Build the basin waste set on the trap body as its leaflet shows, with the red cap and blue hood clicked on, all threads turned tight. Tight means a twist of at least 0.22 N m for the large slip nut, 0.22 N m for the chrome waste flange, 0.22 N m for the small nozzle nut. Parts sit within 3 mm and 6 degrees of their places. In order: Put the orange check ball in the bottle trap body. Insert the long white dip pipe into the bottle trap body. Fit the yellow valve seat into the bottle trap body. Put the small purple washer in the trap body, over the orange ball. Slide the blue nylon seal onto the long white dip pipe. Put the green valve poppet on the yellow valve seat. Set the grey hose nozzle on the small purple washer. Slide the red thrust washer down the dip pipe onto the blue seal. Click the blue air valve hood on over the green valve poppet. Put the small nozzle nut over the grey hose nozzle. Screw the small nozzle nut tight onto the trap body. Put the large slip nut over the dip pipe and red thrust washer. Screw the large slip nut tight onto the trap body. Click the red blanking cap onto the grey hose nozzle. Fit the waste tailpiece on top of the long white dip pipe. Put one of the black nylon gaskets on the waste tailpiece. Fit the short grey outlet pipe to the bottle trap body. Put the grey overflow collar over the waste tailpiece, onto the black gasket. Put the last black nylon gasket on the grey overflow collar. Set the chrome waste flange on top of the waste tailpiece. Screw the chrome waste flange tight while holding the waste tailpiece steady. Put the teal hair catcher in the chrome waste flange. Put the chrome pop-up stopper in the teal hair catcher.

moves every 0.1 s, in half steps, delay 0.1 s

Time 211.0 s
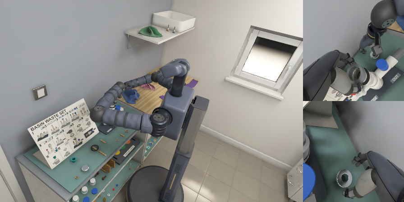C535 R441758588500600500401500487073t515503624i524591625m506591625r490540566l478539560e537687618 L452717550501600499569499428049t515485624i523421626m506421625r490457556l478458551e449670453

L499508498
hold
hold
hold
L500512500t500486498i500507499m500507498
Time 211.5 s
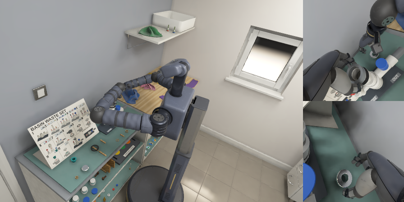C535 R441758588500600500401500487073t515503624i524591625m506591625r490540566l478539560e537687618 L452718549501600499569499428049t515485624i523421626m506421625r490457556l478458551e449671453

L500522500
L500520500t500487498i500506499m500506499
L500512500t500490499i499504499m500504499
L502506499501502502500t500497500i500502500m500502500
Lt500501500i500499500m500499500
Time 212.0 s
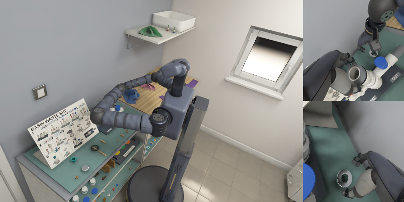C535 R441758588500600500401500487073t515503624i524591625m506591625r490540566l478539560e537687618 L452722549500600499569499428050t515485624i524420625m506420625r490457556l478458551e449673453

L500500500500504500500t500502500i500498500m500498500
L500496500t501503500i500497500m500497500
L500480500t500504500i500496500m500496500
L499460498t500504500i500496500m500496500r500501502l500501501
L495452489500504500500t500508500i500493500m500493500r500502506l501502505
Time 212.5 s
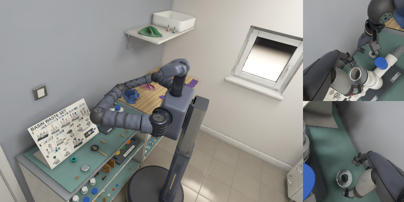C535 R441758588500600500401500487073t515503624i524591625m506591625r490540566l478539560e537687618 L452718549500600499568499427060t515490625i524416625m506415625r490457556l478458551e448671453

L489454476500508500500r500502504l500501503
L478470453500514500500r500503504l501501505e494484443
L470492430500518500500r500502504l500500503e497494416
L466518410502522499500i499499500e505510390
L465538399501526497500l500500502
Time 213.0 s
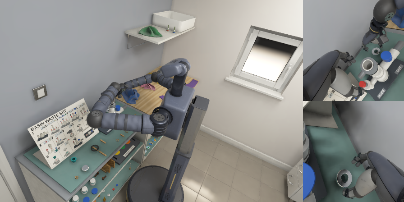C535 R441758588500600500401500487073t515503624i524591625m506591625r490540566l478539560e537687618 L446713535500600500557500418072t515497625i524410625m506410625r490461563l478460557e448669434

L466548397500532500500r500499503l501501502
L470556400500534500500
L473564402500534500500
L477568403500536500500
L479572406500536500500
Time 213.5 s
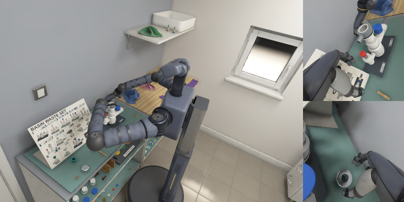C535 R441758588500600500401500487073t515503624i524591625m506591625r490540566l478539560e537687618 L439729507500600500528500404072t515497625i523410625m506410625r490460566l479461559e458676405

L480574408500534500500
L482580413500532500500
L485582419500528500500e529516463
L489580432498524501500e521516475
L493574451498518501500e511518491
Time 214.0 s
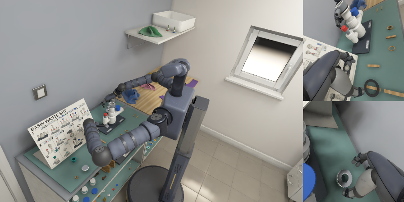C535 R441758588500600500401500487073t515503624i524591625m506591625r490540566l478539560e537687618 L434751484500600500501500400072t515497625i523410625m506410625r490460566l479461559e467682392

L498562472500512500500
L499548489500506500500
L499528498
hold
hold
